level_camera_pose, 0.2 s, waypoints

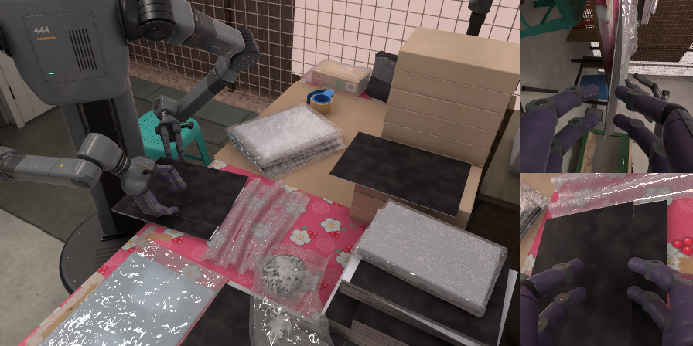R -263 855 926, 62 77 15, -21 34 -92, 59, tips 22 -40 176, 22 39 176, -22 40 176, -22 -39 176. L -303 895 1196, 28 18 -94, 5 -98 -17, 20, tips 22 20 176, 22 -20 176, -22 -19 176, -22 20 176. Camera 905, 0 63 77, 100 0 0
R434714481562577515479534408059t500500500i500500500m500500500r500500500 L424724549528518406505402483020t500500500i500500500m500500500r500500500

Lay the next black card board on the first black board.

R437714486562577515479534408060t500500501m500499500 Li500501500
